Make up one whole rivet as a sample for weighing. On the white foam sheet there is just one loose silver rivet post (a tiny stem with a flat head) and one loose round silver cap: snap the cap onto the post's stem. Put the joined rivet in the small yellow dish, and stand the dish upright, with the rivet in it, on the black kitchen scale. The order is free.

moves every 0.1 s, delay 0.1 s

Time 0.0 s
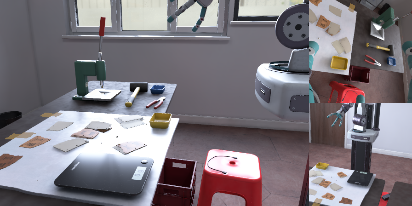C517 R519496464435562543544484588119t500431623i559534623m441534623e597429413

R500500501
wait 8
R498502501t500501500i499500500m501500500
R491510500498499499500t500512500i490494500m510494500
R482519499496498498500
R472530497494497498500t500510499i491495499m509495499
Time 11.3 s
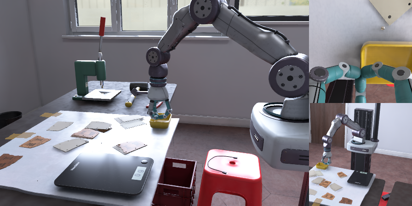C517 R502585474500600500563500577003t500493611i507504611m492505611e539490451

R501506499
R501507499500501500500
R500505499500501500500
R500502500
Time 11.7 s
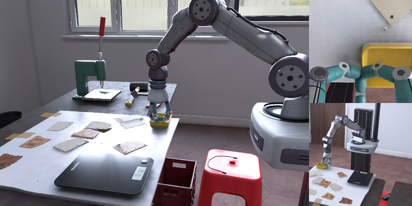C517 R502588474500600500564500576003t500493611i507504611m492505611e538492451

hold
R501500500
hold
R501500500
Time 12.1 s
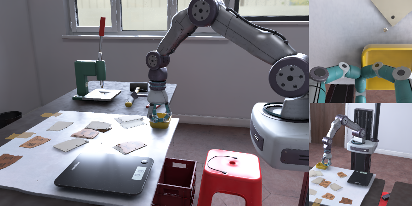C517 R502588474500600500565500576003t500493611i507504611m492505610e538492451

Rt500502499i497498499m503497498
Rt500501499i499499499m501499499
Rt500499500i501500500m499500500
Rt500497500i503502500m497502500
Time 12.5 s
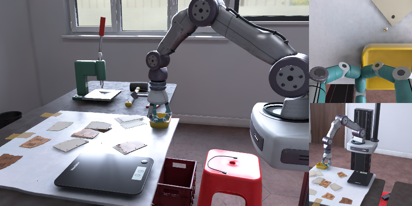C517 R502588474500600500565500576003t500493611i507504611m492505611e538492451

Rt500495500i505503500m495503500
Rt500493500i505503500
hold
hold
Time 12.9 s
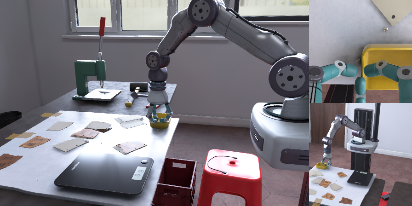C517 R502588474500600500565500576014t500486611i512507610m488507610e538492451

hold
Rm499500501
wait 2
R501491500501504502500t500496501i504502501m497502500
R502483500503509506500
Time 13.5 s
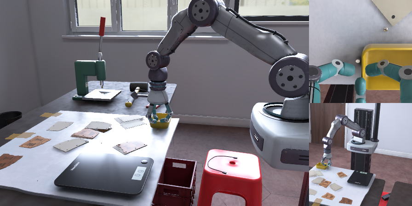C517 R502588474500600500565500576017t500484611i513507611m487508611e538492451

R503485500506516511500
R504492499507522516500t500499500
R504497499507525518500
R504501499505524519500
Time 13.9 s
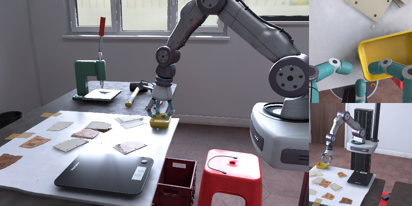C517 R503583474483598511582508556024t500481611i516509612m484509611e543484448

R504503500504520517500
R503503500502515514500
R501501501501508508500
hold
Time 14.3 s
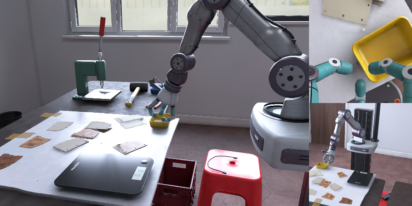C517 R504584474466591522591526533024t500481611i516509612m484509611e546481447

R501500501
hold
R501501500
R499505500
R498510500
R498514501
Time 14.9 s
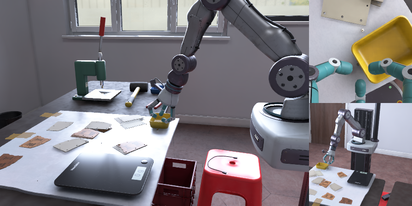C517 R504585474465591523591526533024t500481611i516509612m484509611e545481447

R499516501
R500514501
R500510501
R500505500
